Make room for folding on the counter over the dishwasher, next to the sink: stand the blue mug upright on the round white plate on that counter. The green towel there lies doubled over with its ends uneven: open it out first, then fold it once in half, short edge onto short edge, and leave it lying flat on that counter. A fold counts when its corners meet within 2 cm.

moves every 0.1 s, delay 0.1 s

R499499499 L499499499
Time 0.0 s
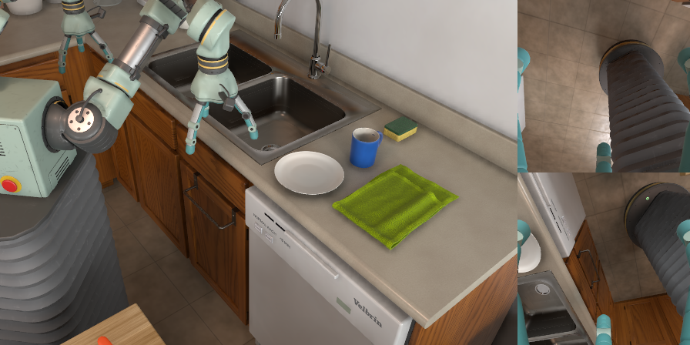C539 R479657483500600500401500515142t500418647i571541647m429541647e455605547 L374677610500600500599500485142t500582647i571459647m429459647e306627592

R502498502500498499500
R508498506499495498500
R516497512499491497500
R524497517499488497500
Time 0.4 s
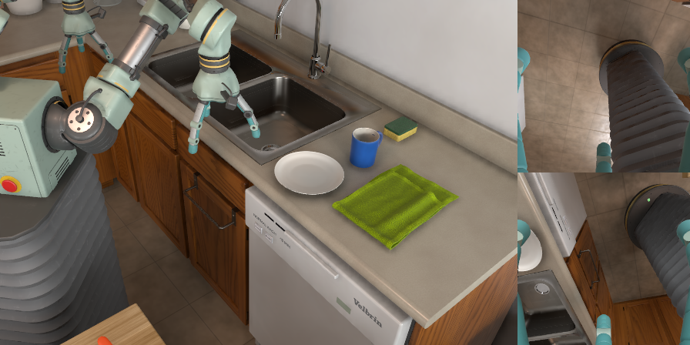C539 R482656484502600499401502511142t500418647i571541647m429541647e454606548 L374677610500600500599500485142t500582647i571459647m429459647e306627592

R532497523498484495500
R538496528498481494500
R542496531498479493500
R544496533498478493500
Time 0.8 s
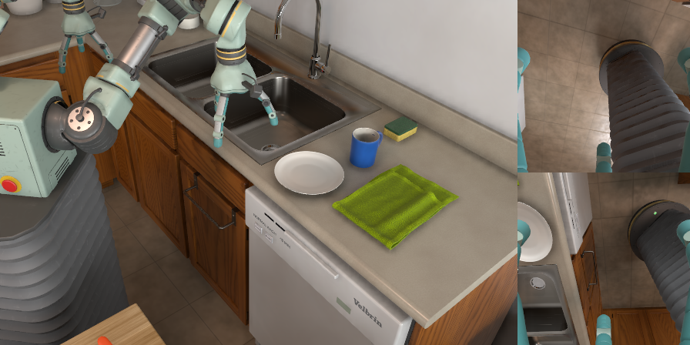C539 R494656492507600497401507491142t500418647i571541647m429541647e453608551 L374677610500600500599500485142t500582647i571459647m429459647e306627592

R545496533497477493500
R546496533497477493500e503514509
R546496533498477493500e506514507
R546496533498477492500
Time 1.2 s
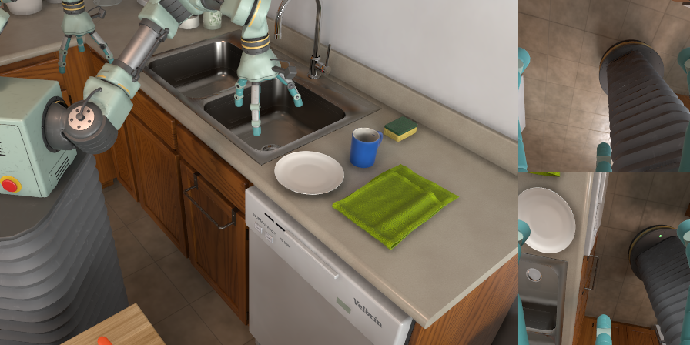C539 R510655503515599496407513465142t500418647i571541647m429541647e454611554 L374677610500600500599500485142t500582647i571459647m429459647e306627592

R546495534498477492500
R546495534498477492500
R546495533498477493500
R545496533498477493500
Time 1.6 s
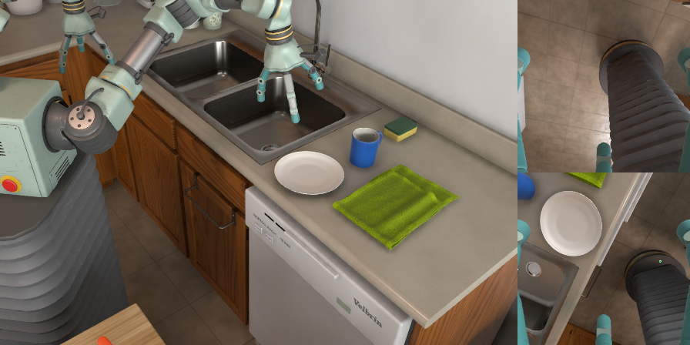C539 R526654514523597498420518442142t500418647i571541647m429541647e457614553 L374677610500600500599500485142t500582647i571459647m429459647e306627592

R546496533498477492500
R546496533498477492500
R546495533497477492500
R545495533497477492500
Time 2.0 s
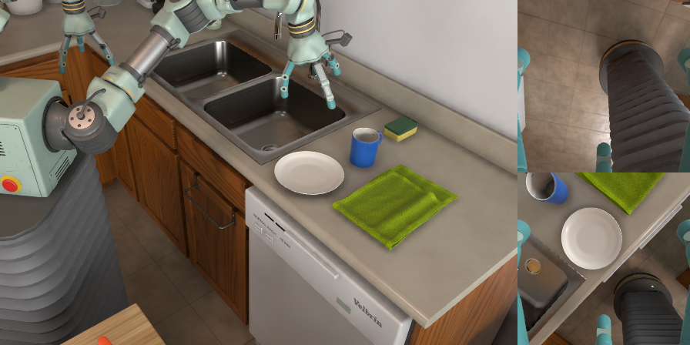C539 R542653525530595502440521423142t500418647i571541647m429541647e463616550 L374677610500600500599500485142t500582647i571459647m429459647e306627592

R545495532497477492500
R545495532498477493500
R544495531498478493500
R541495528499479493500
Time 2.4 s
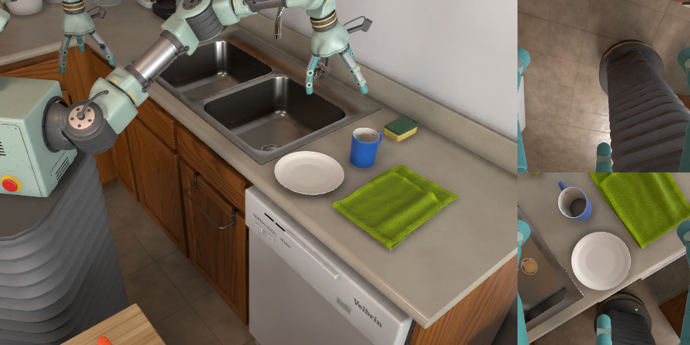C539 R558652536536593507463521409142t500418647i571541647m429541647e471618543 L374677610500600500599500485142t500582647i571459647m429459647e306627592

R535496524499482494500
R528496519499485495500
R518497513499490496500
R509497507
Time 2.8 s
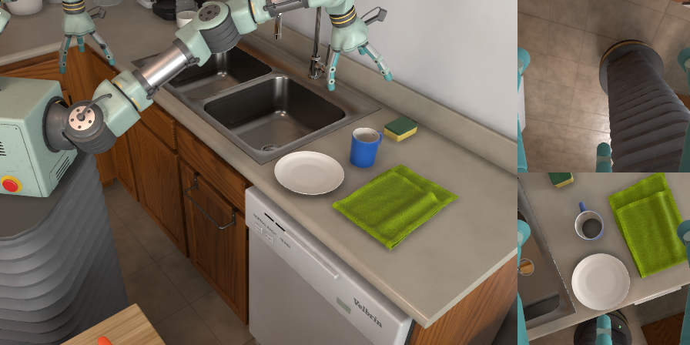C539 R569651543539591512481521404142t500418647i571541647m429541647e479621533 L374677610500600500599500485142t500582647i571459647m429459647e306627592

hold
hold
hold
hold
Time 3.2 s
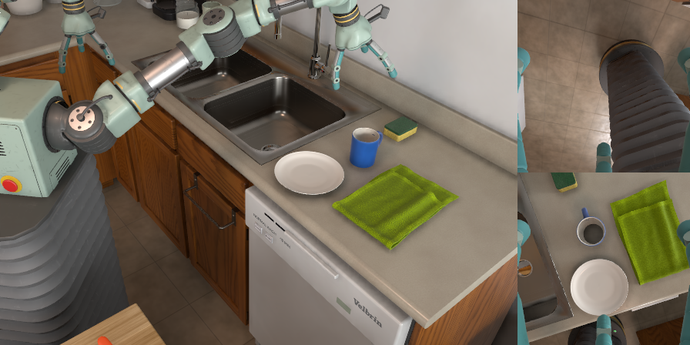C539 R570651544540591512483521404142t500418647i571541647m429541647e480621531 L374677610500600500599500485142t500582647i571459647m429459647e306627592

hold
hold
R497498497
R496497496
hold
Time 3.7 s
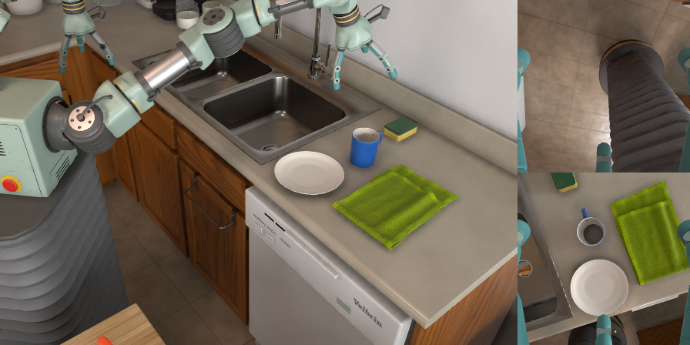C539 R570651543540591513483521404142t500418647i571541647m429541647e480621532 L374677610500600500599500485142t500582647i571459647m429459647e306627592

hold
hold
hold
R497499499
R497504499e502509500 L498503498e503506500
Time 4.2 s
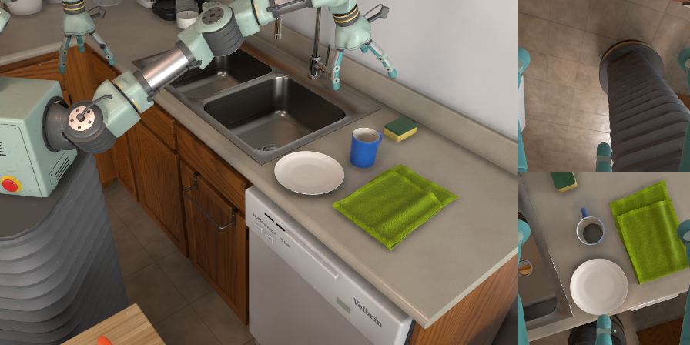C539 R570651543540591513483521404142t500418647i571541647m429541647e480621532 L374677610500600500599500485142t500582647i571459647m429459647e306627592

R497511499e502516500 L498511498e503514500
R498520498e502525499 L498521499e503523501
R498528498e501530502 L499529499e503529501
R498532498e501532503 L499532499e502532502
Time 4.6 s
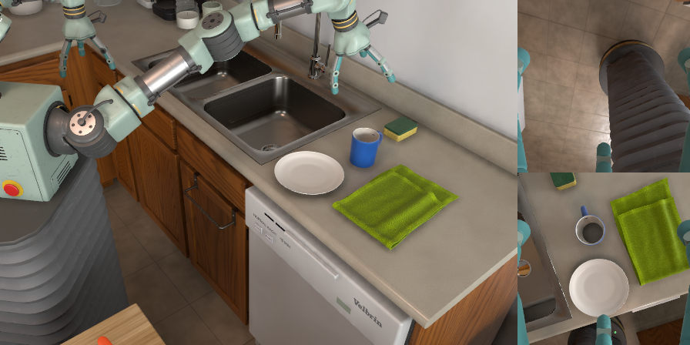C539 R570657543540591513483521404142t500418647i571541647m429541647e480627533 L374683610500600500599500485142t500582647i571459647m429459647e306633592

R498530499e501531502 L499530499e502530501
R498526499e502530500 L498526499e502528500
R497524499e502529499 L498524499e503527500
R497525498e502529499 L498525498e503528500
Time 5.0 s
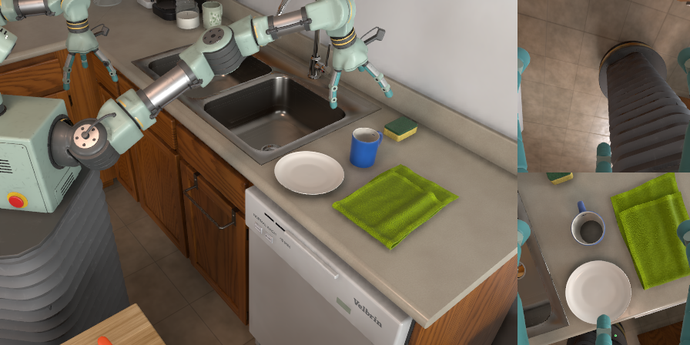C539 R570667543540591512483521404142t500418647i571541647m429541647e479636534 L374693610500600500599500485142t500582647i571459647m429459647e306642593

R498525498e502530498 L499526498e503529500
R498523499e503529497 L499524499e503527500
R498518499e504526493 L499519499e504523498
Re504518493 Le504515498
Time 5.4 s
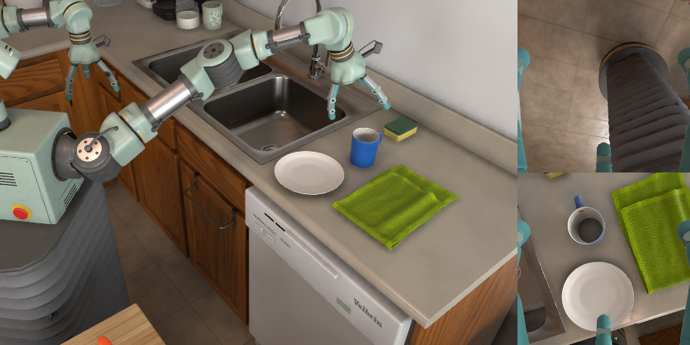C539 R570675543540591513483521404142t500418647i571541647m429541647e480645533 L374702610500600500599500485142t500582647i571459647m429459647e306651593

hold
R498499498
hold
hold
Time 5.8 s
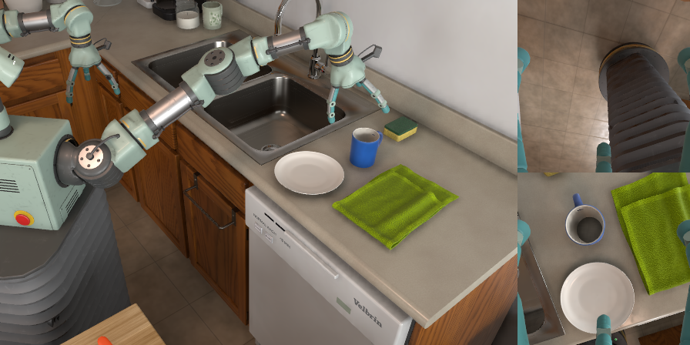C539 R570676543540591513483521404142t500418647i571541647m429541647e480647532 L374702610500600500599500485142t500582647i571459647m429459647e306652592

hold
R501508503501499499500t500508500i493496500m507496500
R503517507t500512500i490494500m510494500
R507529513501498498500t500511500i490495500m510495500
R510538517501498497500t500508499i496498499m504498499
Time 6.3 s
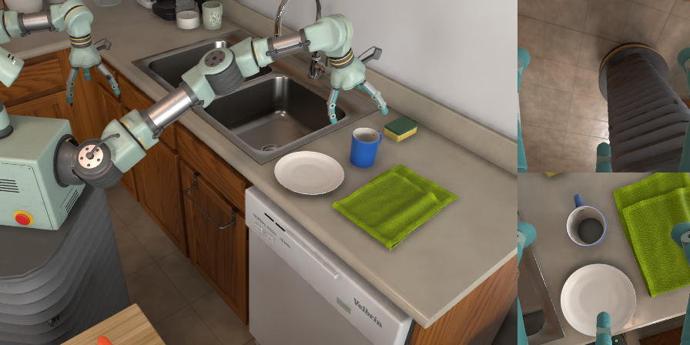C539 R571679545541590514484522404128t500428647i562536647m438536647e480649534 L374703610500600500599500485142t500582647i571459647m429459647e306652592

R513547521502498496500t500503502i493496502m507496502
R515552523502497496500t500496500i498499500m502499500
R514552520502498496500t500499499i498499499m502499499
R512549515501498497500t500502499
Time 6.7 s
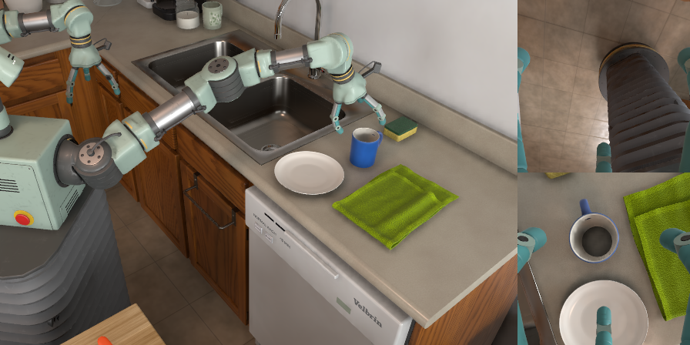C539 R576695552544589516488523404118t500430648i557533648m443533648e482660539 L374703610500600500599500485142t500582647i571459647m429459647e306652592

R508545510t500506500i495497500m505497500
R506542506t500517501i480488501m520488501
R504536503t500501500i502501500m498501500
R503528501
